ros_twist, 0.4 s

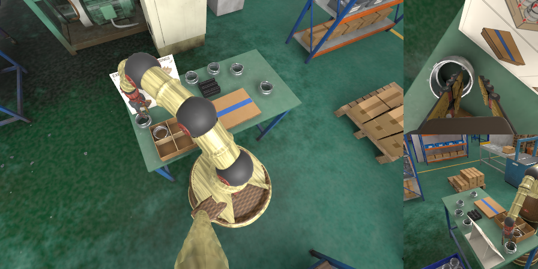R 710 112 67, -1 0 -100, 46 -89 0, 36. Base. Camera 28 157 1020, 30 -25 -92, -62 -78 1

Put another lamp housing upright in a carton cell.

twist: {linear: {x: 0.001, y: -0.001, z: -0.008}, angular: {x: 0.00, y: 0.00, z: 0.00}}
gripper: {position: 0.036}
cmd_vel: {linear: {x: 0.000, y: 0.000}, angular: {z: 0.000}}
